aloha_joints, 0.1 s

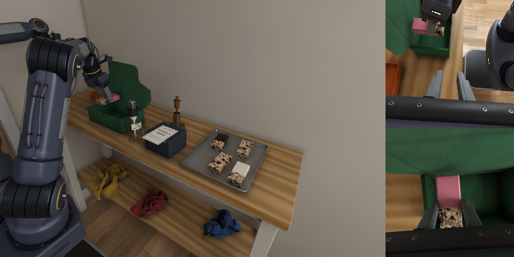R joints -42 36 2 71 -29 75 48, 494 53 117, 31 0 -95, 0 -100 0, 42. L joints 33 11 36 76 8 94 -86, 429 217 187, 0 -57 -82, -100 0 0, 26. Torso joints 350. Base. Camera -54 -710 460, 76 42 -49, 51 -86 6
[0.568, 0.198, 0.635, 1.324, 0.143, 1.637, -1.506, 0.24, -0.731, 0.621, 0.028, 1.246, -0.501, 1.304, 0.843, 0.39, 0.350, 0.000, 0.000, 0.000]

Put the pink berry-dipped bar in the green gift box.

[0.568, 0.198, 0.635, 1.325, 0.144, 1.637, -1.507, 0.24, -0.711, 0.645, 0.018, 1.317, -0.511, 1.209, 0.861, 0.37, 0.350, 0.000, 0.000, 0.000]
